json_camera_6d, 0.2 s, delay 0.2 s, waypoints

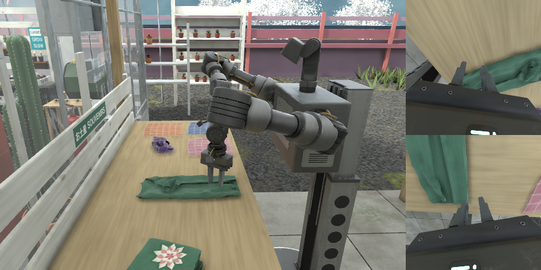R 73 68 1363, 3 95 32, -29 -30 91, 25. L 49 177 1099, -1 92 40, -84 -22 49, 33. Base. Camera 1486, 0 -93 -36
{"right": {"position": [0.073, 0.068, 1.363], "rotation": [-0.958, 0.114, -0.263, -0.286, -0.295, 0.912], "gripper": 0.025}, "left": {"position": [0.049, 0.177, 1.099], "rotation": [-0.538, 0.329, -0.776, -0.843, -0.222, 0.490], "gripper": 0.033}, "base": [0.000, 0.000, 0.000]}

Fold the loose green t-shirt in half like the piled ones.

{"right": {"position": [0.080, 0.074, 1.362], "rotation": [-0.992, 0.064, -0.109, -0.123, -0.291, 0.949], "gripper": 0.025}, "left": {"position": [0.058, 0.178, 1.110], "rotation": [-0.493, 0.346, -0.798, -0.870, -0.210, 0.447], "gripper": 0.033}, "base": [0.000, 0.000, 0.000]}
